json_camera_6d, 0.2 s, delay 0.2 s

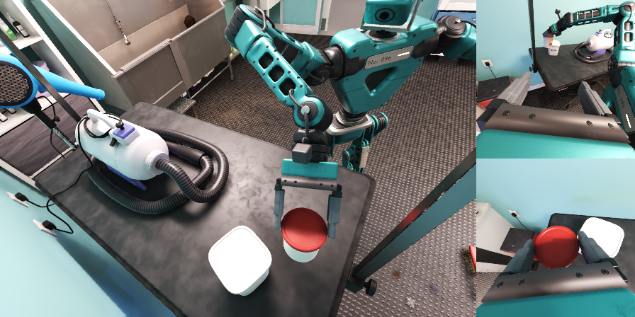R 123 127 406, -8 100 0, -96 -8 26, 85. L 609 -256 481, -78 62 7, -43 -62 66, 94. Camera 637, -15 -64 -76
{"right": {"position": [0.123, 0.127, 0.406], "rotation": [-0.258, -0.025, -0.966, -0.963, -0.078, 0.259], "gripper": 0.085}, "left": {"position": [0.609, -0.256, 0.481], "rotation": [-0.452, -0.479, -0.752, -0.434, -0.618, 0.655], "gripper": 0.094}}

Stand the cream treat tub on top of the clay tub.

{"right": {"position": [0.021, 0.134, 0.398], "rotation": [-0.398, -0.055, -0.916, -0.879, -0.263, 0.398], "gripper": 0.075}, "left": {"position": [0.609, -0.256, 0.481], "rotation": [-0.452, -0.479, -0.752, -0.434, -0.618, 0.655], "gripper": 0.094}}
